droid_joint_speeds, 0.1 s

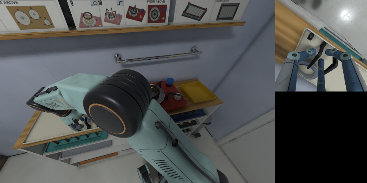R joints -45 31 78 -20 66 -31, 421 364 69, 10 -16 -98, 10 98 -15, 28, tips 0 -24 147, 18 11 146, -18 10 146. Torso joints 151. Base. Head -23 45. Camera 58 179 584, 65 -27 -71, -39 -92 0

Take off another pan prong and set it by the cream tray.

[0.04, -0.13, -0.15, 0.04, 0.25, -0.14, 0.79, 0.000, 0.000, 0.000, 0.000, 0.000, 0.000, 0.000, 0.000, 0.000, 0.000, 0.000, 0.000, 0.00, 0.00, 0.00]
